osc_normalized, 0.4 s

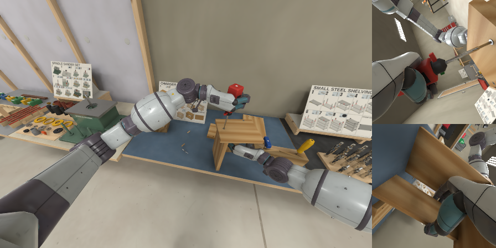R 746 -150 925, 97 24 1, -24 97 -2, 73, tips 22 10 153, 29 104 155, 5 104 154. L 705 -127 1184, 52 -86 -3, 85 52 -13, 0, tips 13 -56 141, 27 -38 131, 8 -44 97. Base. Head 13 41. Camera 202 19 1442, 74 17 -65, 22 -98 0

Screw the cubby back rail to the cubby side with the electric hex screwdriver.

[0.000, 0.000, 0.000, 0.000, 0.000, 0.000, 0.01, 0.000, 0.000, 0.000, 0.000, 0.000, 0.000, 0.000, 0.000, 0.000, 0.004, 0.003, -0.036, 0.000, 0.000, 0.000, 1.00, 0.000, 0.000, 0.000, 0.000, 0.000, 0.000, 0.000, 0.000, 0.000, 0.000, 0.000, 0.000, 0.000, 0.000]
